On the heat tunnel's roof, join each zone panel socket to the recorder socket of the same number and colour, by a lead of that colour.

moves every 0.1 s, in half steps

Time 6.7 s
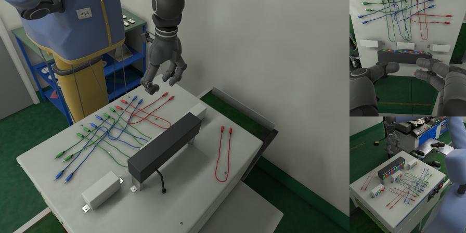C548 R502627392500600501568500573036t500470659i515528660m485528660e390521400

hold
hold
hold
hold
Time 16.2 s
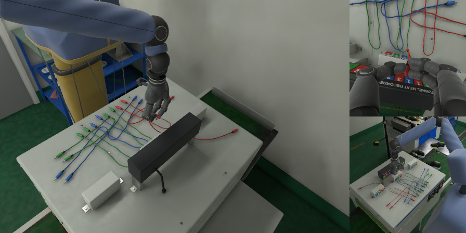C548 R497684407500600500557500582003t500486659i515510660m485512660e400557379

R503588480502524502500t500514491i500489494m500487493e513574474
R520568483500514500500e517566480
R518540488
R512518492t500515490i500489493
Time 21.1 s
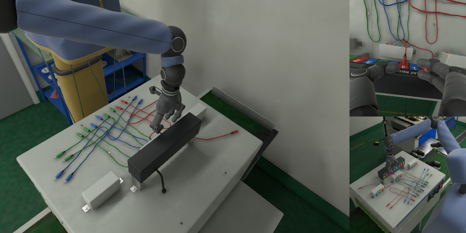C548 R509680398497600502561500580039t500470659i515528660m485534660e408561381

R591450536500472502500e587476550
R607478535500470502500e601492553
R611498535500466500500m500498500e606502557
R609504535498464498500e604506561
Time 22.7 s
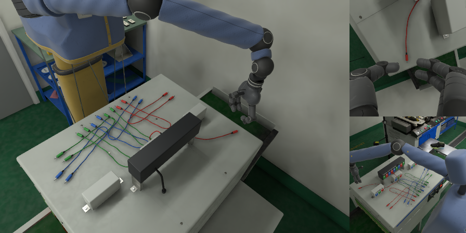C548 R593692423497600500466499594036t500470659i515529660m485528660e485582443

R506594502498484498500e522586509
R496574498498492498500
R494550500
R496530502500500498500
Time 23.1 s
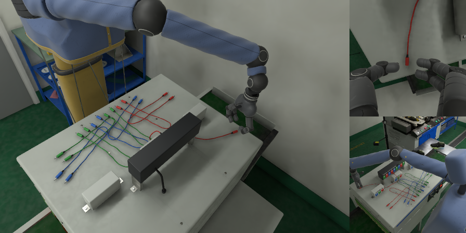C548 R594709423497600499458500591036t500470659i515529660m485528660e488594443

R496514502
R496508502
R496502502
hold
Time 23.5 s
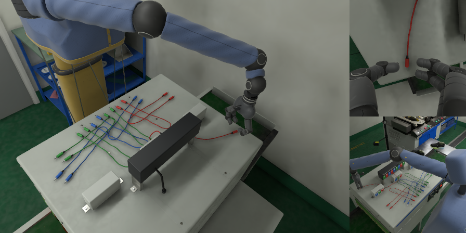C548 R594711423498600499458500591036t500470659i515529660m485528660e487596443

hold
hold
hold
hold
R494498500
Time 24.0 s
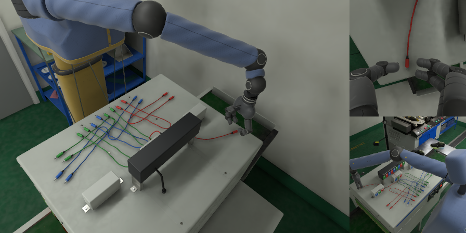C548 R594711423498600499458500591036t500470659i515529660m485528660e487596442

hold
hold
hold
R494512502500498498500t500505500i500495500m500495500e504530502
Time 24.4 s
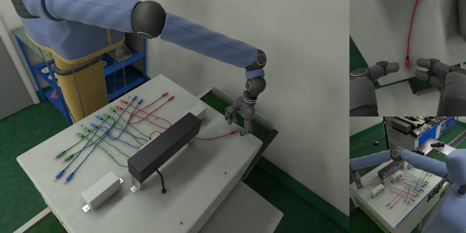C548 R594711423498600499458500591036t500470659i515529660m485528660e487596442

R494526502502496498500e502540492
R492536500502496498500i500495500e502546494
R496536500t500503499i500495500m500495500e506540500
R496534502500498498500i500495500e506538504
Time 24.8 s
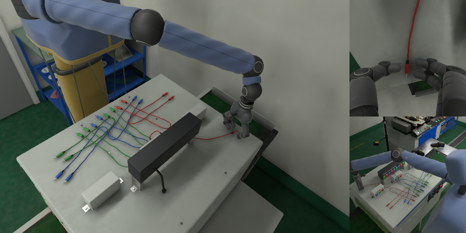C548 R593719423500600500456500590025t500475659i515522660m485522660e486601439

R496524502t500503500i500495500m500495500e506532508
R496516504t500503500i500495500m500495500e508526510
R496512504t500504500i500495500m500495500
Rt500504500i500495500m500495500
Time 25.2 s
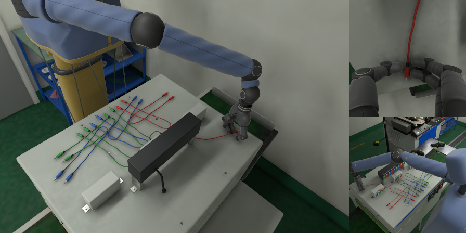C548 R593723423500600500456500590016t500478659i515517660m485517660e486604438

Rt500504500i500495500m500495500
Rt500504500i500495500m500495500
Rt500504500i500495500m500495500
Rt500504500i500495500m500495500
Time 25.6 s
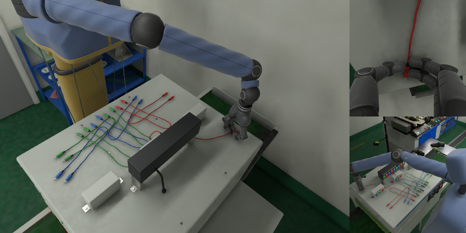C548 R593723423500600500456500590006t500483659i515511660m485512660e486604438

Rt500499500i500495500m500501500
Ri500494500
Ri500494499
Rt500502499i500499499m500499500
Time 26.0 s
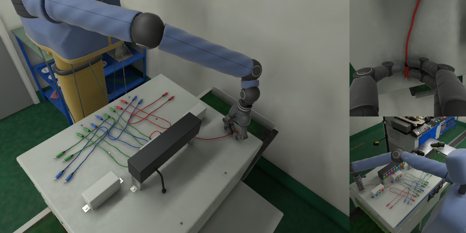C548 R593723423500600500456500590006t500481659i515506661m485513660e486604438

Rt500510495i500495496m500493497
Rt500517490i500489492m500487493
Rt500521487i500484489m500483490
Ri500484490
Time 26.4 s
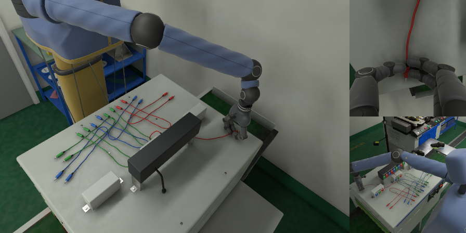C548 R593723423500600500456500590002t500485657i515507660m485511660e486604438

Rt500517490i500485491m500485492
Rt500514492i500487492m500487493
Rt500512494i500489494m500489495
Rt500510495i500491495m500491496
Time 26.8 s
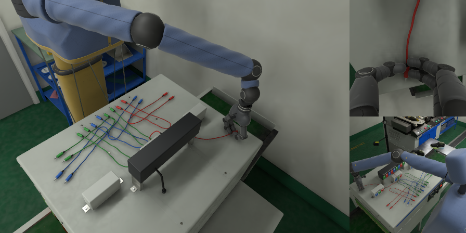C548 R593723423500600500456500590002t500485658i515507660m485511660e486604438

Rt500508496i500493496m500493496
Rt500505498i500494497m500494497
R496496502t500503499i500496498m500496498
R496480502
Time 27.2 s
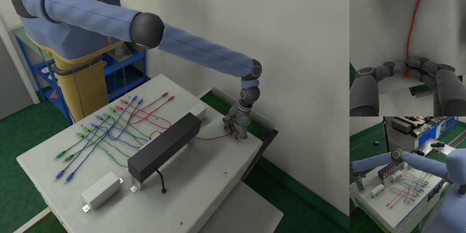C548 R593722423500600500456500590003t500484659i515508661m485511661e486604438

R498458502500502500500
R498426502500504500500
R496404504500506500500
R496388504500508500500
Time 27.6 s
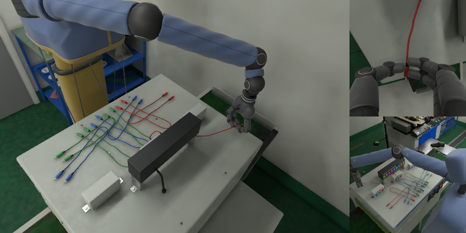C548 R593706423501600500459500591003t500484659i515508661m485511661e484595437

R492384504500510502500
R482388498500512502500
R470392491500514502500
R443410479502514502500
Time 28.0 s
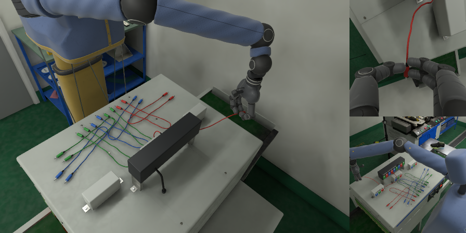C548 R589683421500600499467501594003t500484659i515508661m485511661e480580434

R419426470502514500500e436432432
R401454463500514500500e418432420
R391476461500516502500e416448420
R389492461502518502500e416472416
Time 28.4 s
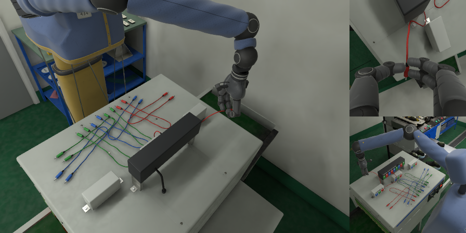C548 R572675414501600499476501597003t500484659i515508661m485511661e462565417

R393498461502518502500e414488416
R393500461502518502500e414494422
R391500461502518502500
R389500461500518502500
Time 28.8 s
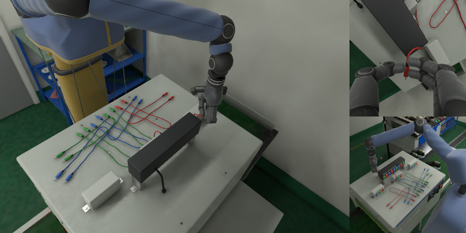C548 R546675404501600500491500600003t500484659i515508661m485511661e441561399

R393498463500518502500
R393496463502520502500e413500444
R393498463502520502500e409500448
R393498463500520502500e407502452
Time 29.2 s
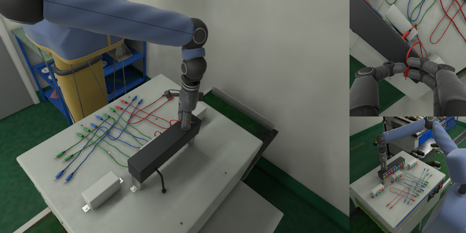C548 R526675396501600500503500600003t500484659i515508661m485511661e420560386

R393498463500520502500e407506456
R393496461500520502500e403508459
R393496461500520502500e401510463
R393498463500520502500e401512467
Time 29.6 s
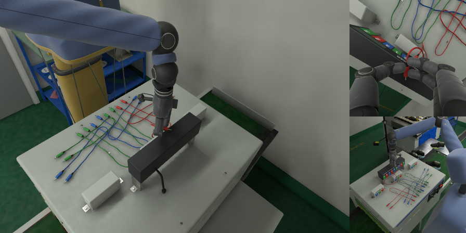C548 R501675386501600500520500598003t500484659i515508661m485511661e398560377

R393498463500520502500e399512471
R393496463502520502500e399506479
R395496463500520502500e404484493
R393498463500520502500e402484497
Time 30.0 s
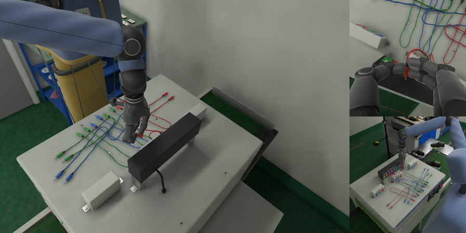C548 R478675377500600500534500594003t500484659i515508661m485511661e375560373

R393496463500518502500e398500493
R393496461500518502500e396518491
R393496461500518502500e396522493
R393498461500518502500e396524497
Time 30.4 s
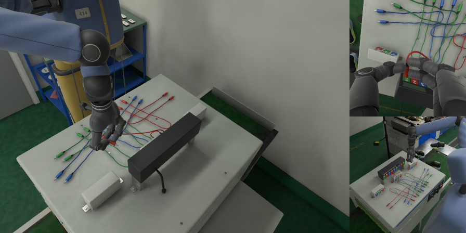C548 R455675369500600500546499589003t500484659i515508661m485511660e352561372

R395500463500518502500e398526501
R395506463500516502500e400532505
R401518463500516502500e406540504
R413544464500514502500e424550500
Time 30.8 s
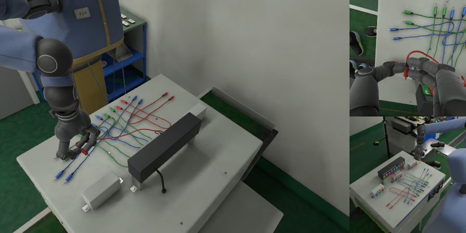C548 R434678360500600501557499582003t500484659i515508661m485511660e331568373

R433570466498514502500e444564493
R461592473498514502500
R485606480498512502500
R504606488498510500500
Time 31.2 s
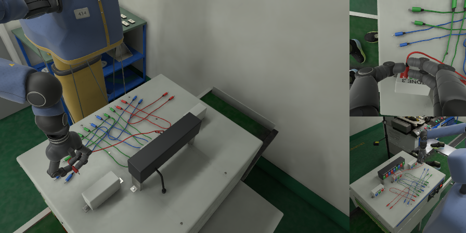C548 R427699354499600501564500577003t500484659i515508661m485511660e325580371

R512604490498510500500e526538483
R514588492e530542483
R514568492498504498500e520552485
R512542492e510544490
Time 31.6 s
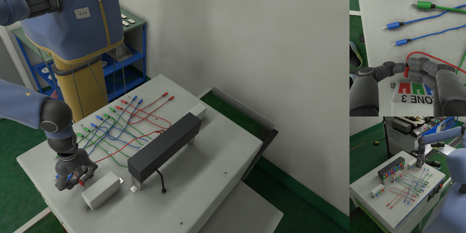C548 R429715351499600501567500574003t500484659i515508661m485511660e330588367

R510522492
R510506496
R508502500500500500500
hold
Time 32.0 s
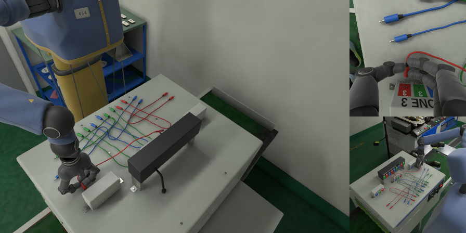C548 R431719350500600501568500574003t500484659i515508661m485511660e332591366

hold
hold
hold
hold
R502496504
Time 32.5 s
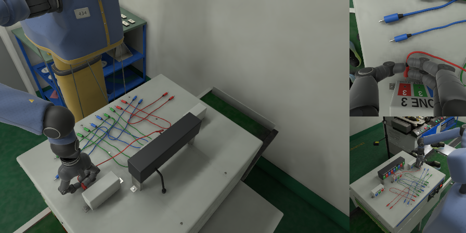C548 R431719349500600501568500574003t500484659i515508661m485511660e332591366

hold
R502496504
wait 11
R502496502
R504494498498500498500
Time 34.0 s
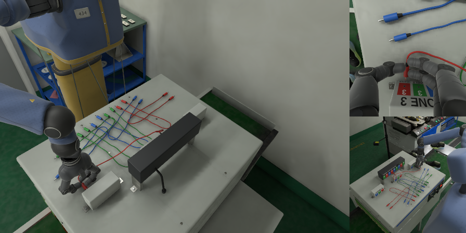C548 R432719349500600501568500574003t500484659i515508661m485511660e333591366

R506494496
R506494494496500498500
R508494494496500496500
R508494496
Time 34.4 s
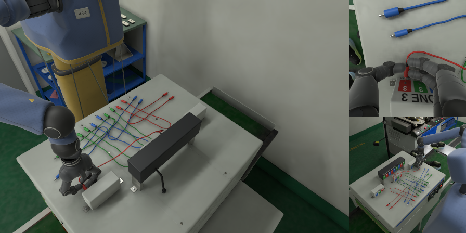C548 R433718348501600498568500574003t500484659i515508661m485511660e332591366

R508496496
R508496496
R508496496
R508496496
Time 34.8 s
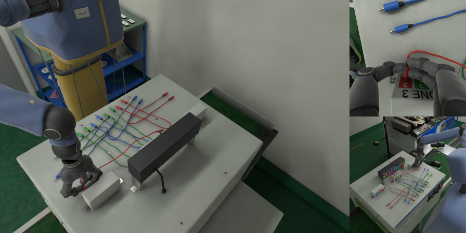C548 R435718346502600498568500574003t500484659i515508661m485511660e334591366

R508496496
R510496496
R510496496
R510498494
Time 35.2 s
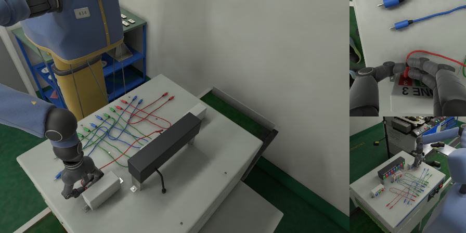C548 R436718345502600498568500574003t500484659i515508661m485511660e335591366

R512496494
R512496494
R510498494
R508498494t500506497i500494497m500496498
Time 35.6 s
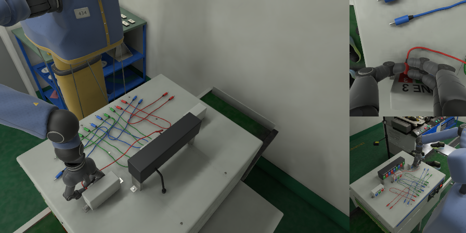C548 R437718343502600498567500574003t500484659i515508661m485510660e337591365

hold
hold
R504498500t500507496i500493496m500495498
R500498502
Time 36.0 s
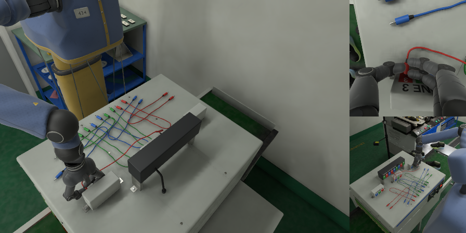C548 R437718343502600498567500574003t500484659i515508661m485511660e337591365

R500498504
R498498504t500508495i500492495m500494497
R498498506
Rt500509495i500491495m500493497
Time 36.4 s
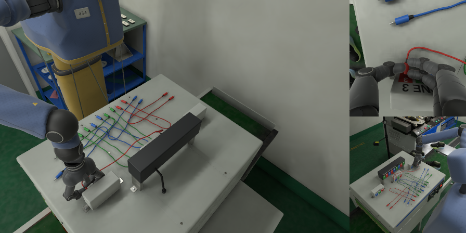C548 R437718344503600498567500574003t500484659i515508661m485510660e336591366

hold
Rt500510494m500493496
hold
Rt500511493i500490494m500492495
R500496502502500504500
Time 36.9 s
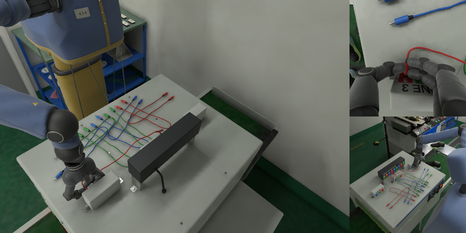C548 R437718344502600498567500574003t500484659i515508661m485510660e336591366

R504494498508498510500t500512493i500489494m500491495e546488495
R508492496510498514500
R510492492t500513492i500488493m500490495
R512494490
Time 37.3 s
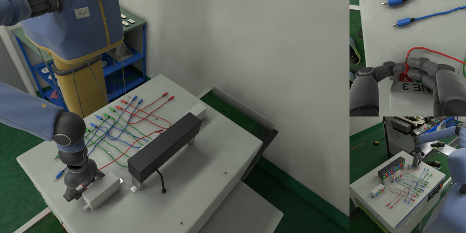C548 R437717343496600503565500576003t500484659i515508661m485510660e343589365

R514496488
R516496486502504502500t500514491i500487492m500489494
R520496483
R522496481t500515490m500488493
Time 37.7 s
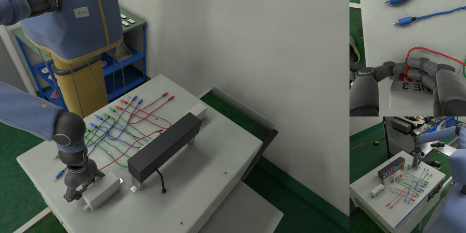C548 R437717343497600502564500577003t500484659i515508661m485510660e344589365

R524496481
R502498502500500500500t500516490i500486491
hold
Rt500517489i500485490m500487492
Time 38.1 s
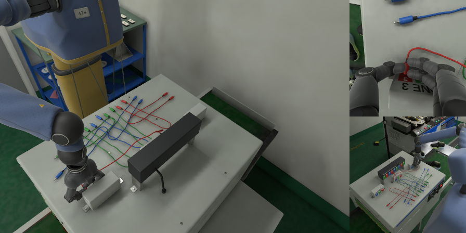C548 R438718343498600502562500578002t500484659i515508661m485510660e342590365

R506496500502506504500
hold
Rt500518488i500484490m500486492
R504496500
